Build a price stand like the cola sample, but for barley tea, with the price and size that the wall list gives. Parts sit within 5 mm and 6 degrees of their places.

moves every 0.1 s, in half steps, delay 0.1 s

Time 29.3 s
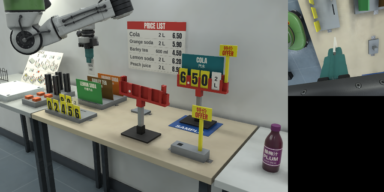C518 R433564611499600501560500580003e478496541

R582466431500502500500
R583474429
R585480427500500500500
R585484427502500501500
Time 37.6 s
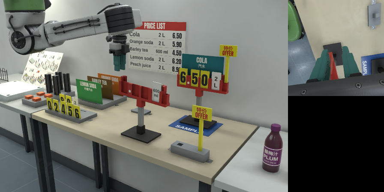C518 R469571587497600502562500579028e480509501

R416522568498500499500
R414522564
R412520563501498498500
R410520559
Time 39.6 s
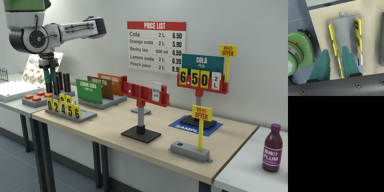C518 R367598635500600500561500579028e442521601

R485598504
R497588501
R500572500
R500554500
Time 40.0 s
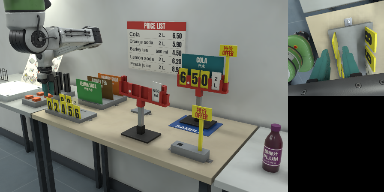C518 R363616636500600500561500579028e436532605

R500542500
R500524500
R500510500
hold
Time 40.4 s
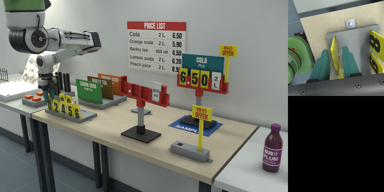C518 R363625636500600500561500579028e434538605

hold
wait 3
R500496500
hold
hold
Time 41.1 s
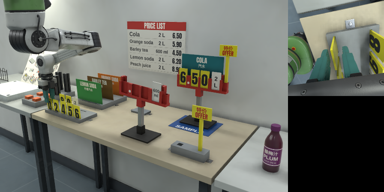C518 R363625636500600500561500579028e434538605

hold
hold
R499500497e488466511
Re477436518
Re472426519
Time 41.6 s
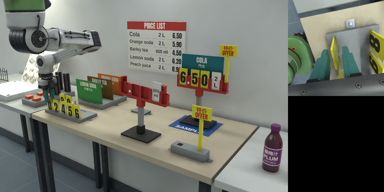C518 R363625636500600500561500579028e434535605

hold
hold
hold
hold
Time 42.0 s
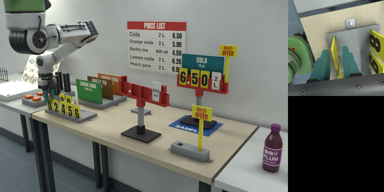C518 R363625636500600500561500579028e430526608

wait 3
R499500502500500500472
hold
R500498500
hold
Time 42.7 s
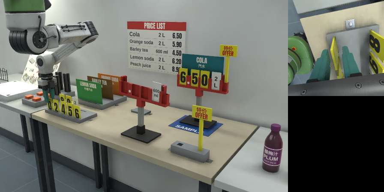C518 R363625636500600500561500579028e430526608

hold
hold
hold
hold
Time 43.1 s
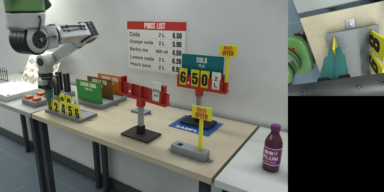C518 R363625636500600500561500579003e430526608

R500488500
R500468500
R501440498
R504418498
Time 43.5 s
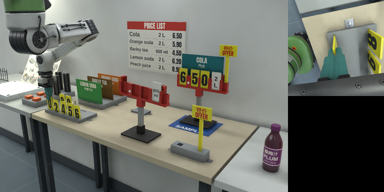C518 R363621636500600500561500579003e431524608

R509402497
R516396494
R525396493
R535398488
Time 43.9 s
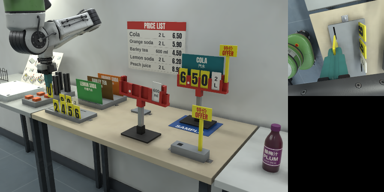C518 R366600635499600501561500579003e435512604

R549404483
R561412479
R570422476e562466438
R580432473e571486433
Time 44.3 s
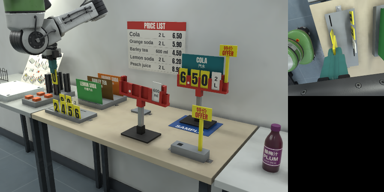C518 R377580632499600501561500579003e445499595

R587442470e571486425
R592452466e573498419
R597462462500502500500e575514413
R601470460
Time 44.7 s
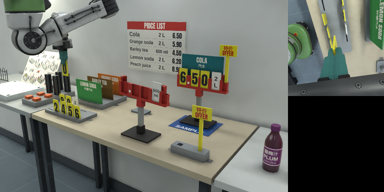C518 R396569625499600501561500579003e460496579

R599476459502500501500
R597480455
R598482454
R597482451
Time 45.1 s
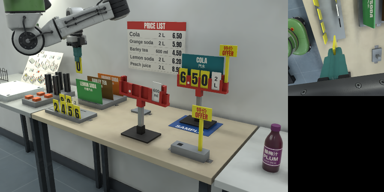C518 R417564616498600502561499579003e473497558

R594482449499500502500
R594482446
R592482445
R589482442500500500500
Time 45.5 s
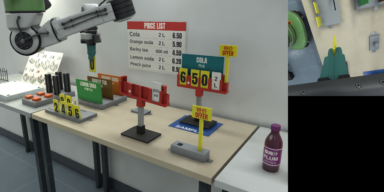C518 R437560605497600502561500579003e479498535

R587482438
R586480436502502501500
R586482433
R582482431
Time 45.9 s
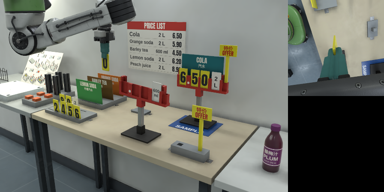C518 R456556592497600503562500579003e480500514

R579482428
R580480427500500500500
R579482425e471492419
R576482422500500500500e468490427
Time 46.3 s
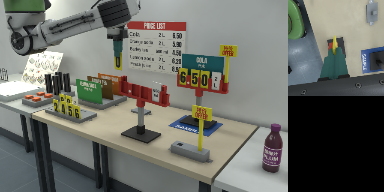C518 R473552577496600503562500579003e477502495

R575482420500500500500e469498432
R576482419
R573484419
R570488420500500500500
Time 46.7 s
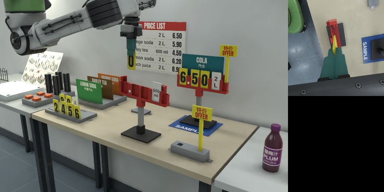C518 R489548560496600504562500579003e470501480

R564504425
R556528437500500500500
R538552456
R516564480
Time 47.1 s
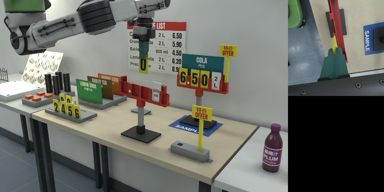C518 R502552545495600504562500579003e466505471

R502558497
R499542502
R500526500
hold
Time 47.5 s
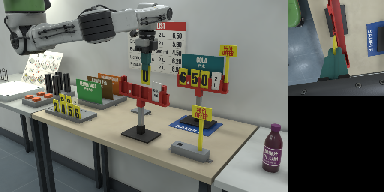C518 R503562544495600504561500579003e466512469

hold
hold
R499502502
R499506502
R497508501
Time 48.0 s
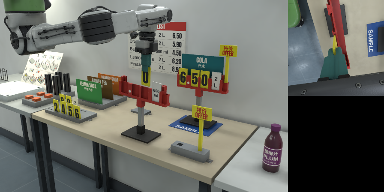C518 R503564544495600504562500579003e466513469

R498508499
R500508500
R500508500502500501500
R499508502
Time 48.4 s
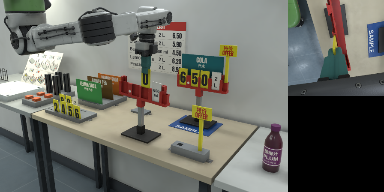C518 R503566544495600504562500579003e466514469

R499510502
R499510502
R498510499
R498510499
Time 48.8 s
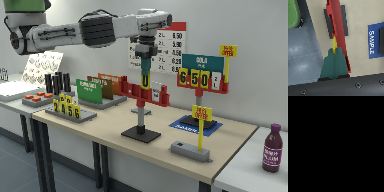C518 R502568544495600504561500579003e466515469

R500510500
R500510500
R500510500
R499510502
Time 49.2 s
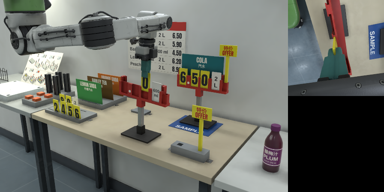C518 R502570544495600504562500579003e466516469

R499510502
R498510499
R498510499
R500510500
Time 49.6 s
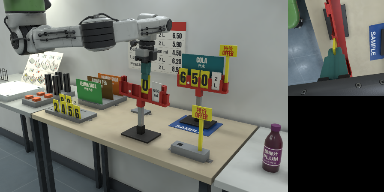C518 R502572544495600504562500579003e466518469

R499510502
R499510502
R499510502
R500512500
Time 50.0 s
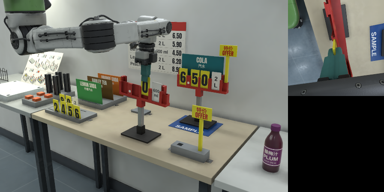C518 R502575544495600504562500579003e467519469

R498512499
R498510499
R497510501
R499508502
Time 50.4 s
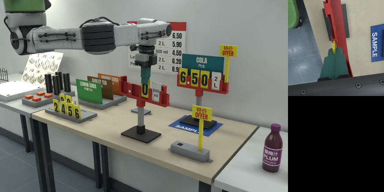C518 R502577544495600504562500579003e467520469

R500506500
hold
R500502500
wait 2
R500502500500500500525
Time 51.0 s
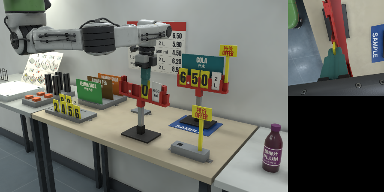C518 R502578544495600504562500579003e467521469

hold
hold
hold
hold
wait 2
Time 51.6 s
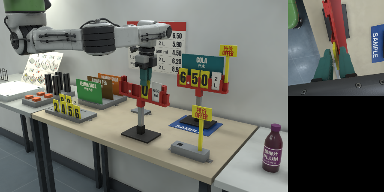C518 R502579544495600504562500579022e467521469

hold
R498488499
R498468499
R498444503
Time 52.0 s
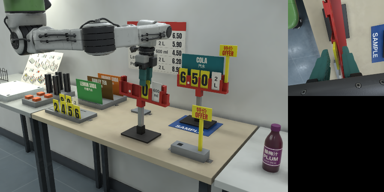C518 R502578544495600504561500579028e467521469

R494422508
R484418523
R468430543
R451458563498500499500
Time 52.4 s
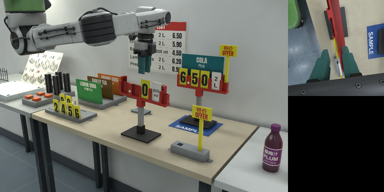C518 R500563546495600504562500579028e467512470

R441488574
R435516579
R434530578498500499500
R432536577
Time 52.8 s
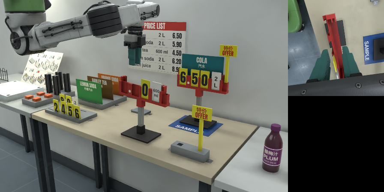C518 R489560561496600503562500579028e472508479

R431540574
R429542570500500500500
R427540566
R423540561
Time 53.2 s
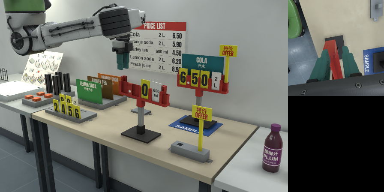C518 R474568577497600502562500579028e478510493

R421540557500500500500
R419540553498498499500
R419540551
R415540546501500498500
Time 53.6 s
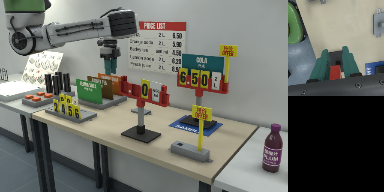C518 R458577589497600502561500579028e483513509

R411540540501500498500
R409540539
R407540535498500499500
R405540531
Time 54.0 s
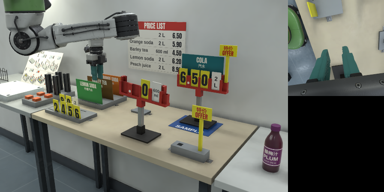C518 R442584597498600502561500579028e484516528

R403540528
R402540525500500500500
R402540522
R406548520
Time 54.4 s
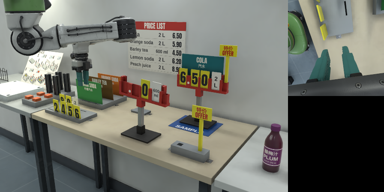C518 R419594605499600501561500579028e480521551

R414556518498500499500
R435566513
R463578508e473562539
R483582503
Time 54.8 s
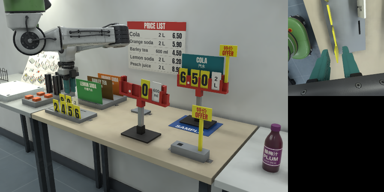C518 R401606609500600499561500579028e472529570

R494572501
R498556499
R501544498
R500528500
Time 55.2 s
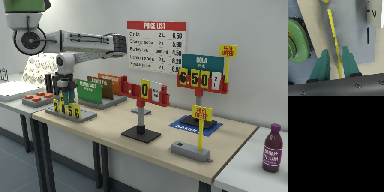C518 R399622609500600500561501579028e469540572

R500512500
hold
hold
hold
R500498500501498498472
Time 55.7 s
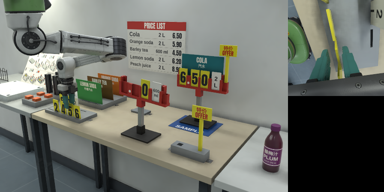C518 R399625609500600500561500579028e469542572

hold
R500500500500500500500
hold
hold
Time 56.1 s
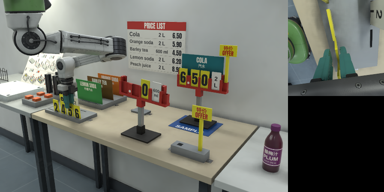C518 R399625609500600500561500579014e469542572

hold
hold
hold
R500488500
